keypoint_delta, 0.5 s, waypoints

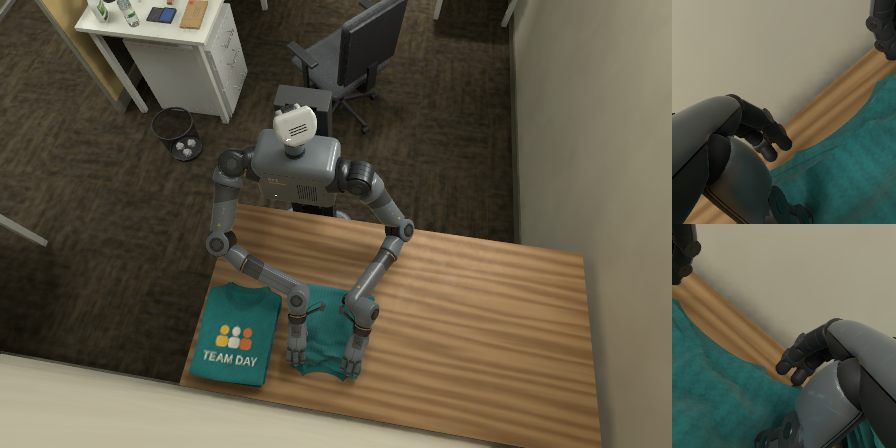R -130 1516 175, -3 94 -33, -6 -33 -94, 57, tips 17 10 123, 27 84 125, 6 84 124, -16 83 121. L 43 1518 144, -10 94 -32, 27 34 90, 57, tips 17 -10 124, 27 -84 125, 6 -84 125, -16 -84 121. Base. Camera 1557, 0 91 41, 100 0 0

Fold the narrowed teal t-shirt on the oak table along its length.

R501500508500502504500499495t500500500i500500500m500500500r500500500 L501500508501502504499499496t500500499i500500500m500500500r500500500 B500500500
